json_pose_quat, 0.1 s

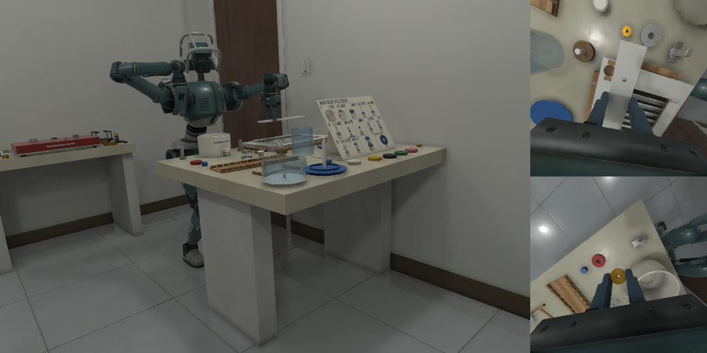R 329 -330 983, 0 0 -100, -91 42 0, 24. L 471 130 913, 0 0 -100, -100 0 0, 35. Base. Camera 1916 -1285 1055, -71 66 -22, 69 72 -6
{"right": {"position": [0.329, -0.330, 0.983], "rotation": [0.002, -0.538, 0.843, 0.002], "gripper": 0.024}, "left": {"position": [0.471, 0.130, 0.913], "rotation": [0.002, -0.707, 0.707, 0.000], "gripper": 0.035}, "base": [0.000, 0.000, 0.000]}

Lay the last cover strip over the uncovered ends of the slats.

{"right": {"gripper": 0.000}, "left": {"rotation": [0.002, -0.706, 0.708, 0.001], "gripper": 0.025}, "base": [-0.002, 0.002, 0.006]}
